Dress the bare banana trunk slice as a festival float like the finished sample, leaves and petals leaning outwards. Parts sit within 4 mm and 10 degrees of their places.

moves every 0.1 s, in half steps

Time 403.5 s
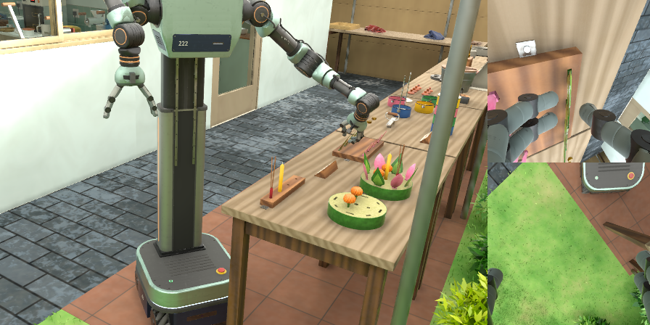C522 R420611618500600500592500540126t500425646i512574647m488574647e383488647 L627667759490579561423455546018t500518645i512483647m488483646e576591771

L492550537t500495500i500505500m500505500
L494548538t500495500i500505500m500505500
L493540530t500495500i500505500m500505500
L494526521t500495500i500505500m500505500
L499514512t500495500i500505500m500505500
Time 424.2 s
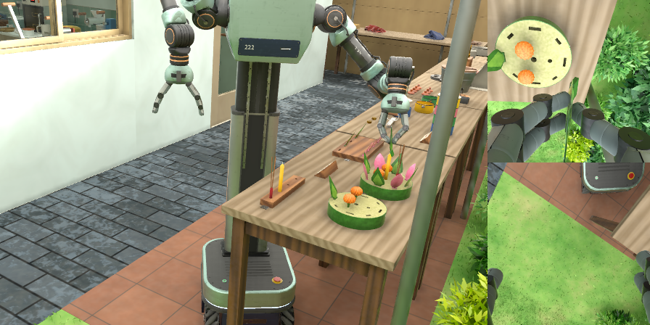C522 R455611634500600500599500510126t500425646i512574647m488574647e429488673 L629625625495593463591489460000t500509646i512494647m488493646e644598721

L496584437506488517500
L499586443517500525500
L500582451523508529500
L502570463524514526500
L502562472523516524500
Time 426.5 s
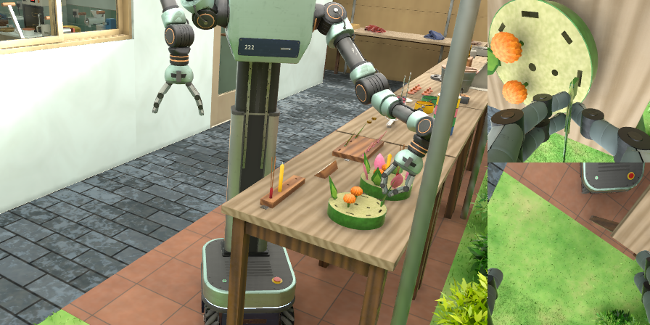C522 R455611634500600500599500510126t500425646i512574647m488574647e429488673 L629662608457590496581537454000t500509646i512494647m488492646e623594682

L498526501504496505500
L499520503
L499514503
L499514503
L499516503
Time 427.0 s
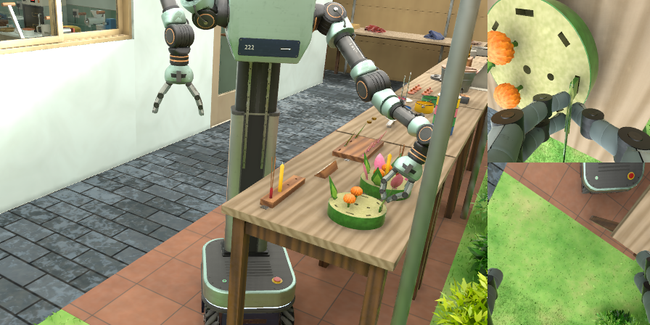C522 R455611634500600500599500510126t500425646i512574647m488574647e429488673 L629667608455589497581540456000t500509646i512494647m488492646e622591678

L500518500
L500518500
L501516502
L500514504
hold
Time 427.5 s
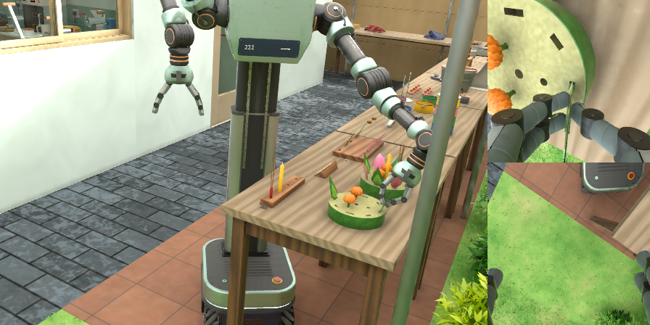C522 R455611634500600500599500510126t500425646i512574647m488574647e429488673 L629671608455589497581539456000t500509646i512494647m488492646e621588675

L499504503
hold
hold
L501500502t500495498i500504499m500504499
L501498502t500498500i500501500m500501500
Lt500501500i500499500m500499500
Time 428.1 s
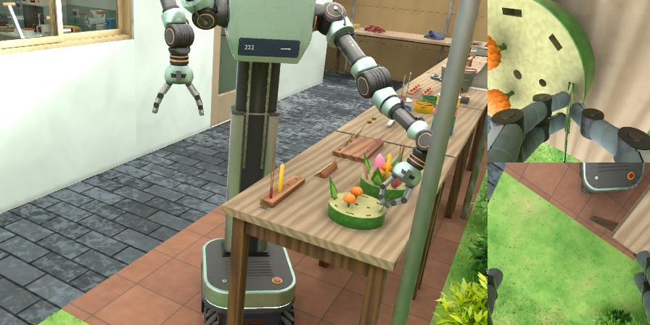C522 R455611634500600500599500510126t500425646i512574647m488574647e429488673 L629671608455589497581539456000t500509646i512493648m488492647e621588675

L503496501t500502500i500498500m500498500
L510484502t500503499i500497499m500497499
L519468502t500504500i500496500m500496500
L528450502t500509500i500489500m500490500
L535440503t500508500i500490500m500492501
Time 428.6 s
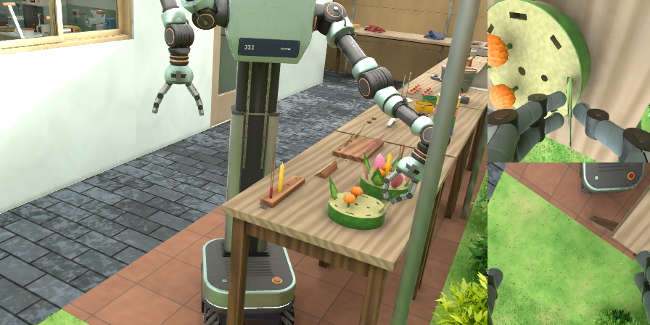C522 R455611634500600500599500510126t500425646i512574647m488574647e429488673 L632665608455589497581539456010t500515646i512488647m488487646e624589677

L532436507499500498500i500493499
L523438511496500497500m500498500
L513448522495500494500
L502456532492500493500
L496460538489500492500
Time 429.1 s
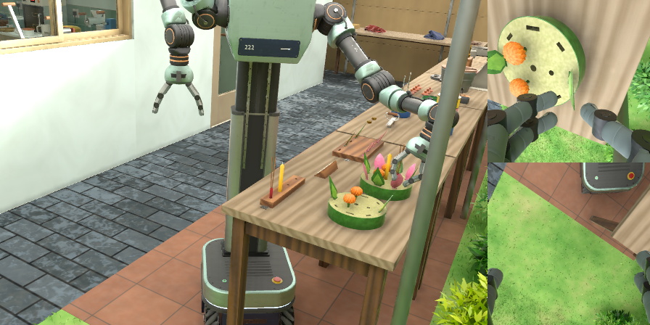C522 R455611634500600500599500510126t500425646i512574647m488574647e429488673 L638650612459591494583534455022t500520646i512481646m488481647e630595688

L496460538488500490500
L494458543488500488500
L493452559487502486500
L493446572485506483500
L490446585488512484500
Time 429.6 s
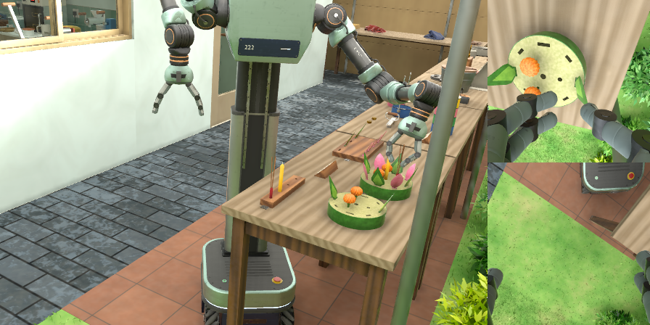C522 R455611634500600500599500510126t500425646i512574647m488574647e429488673 L637638625471594484585518451022t500520646i512481646m488481647e640598711

L491450596494520487500
L491460591499522494500
L493478568504520500500
L495490540505514502500
L499498516504508503500
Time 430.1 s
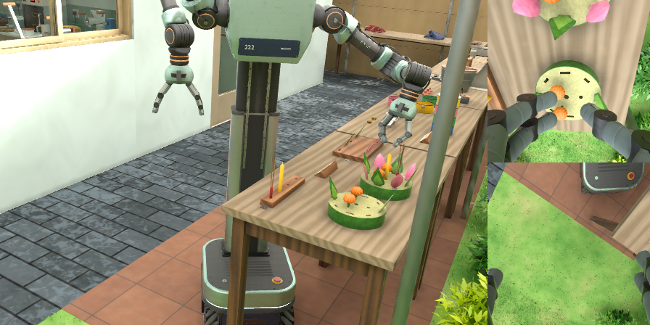C522 R455611635500600500600500510126t500425646i512574647m488574647e429488673 L635630644474596487577512438022t500520646i512481646m488481647e656583730

hold
hold
hold
B497501503
B489503511
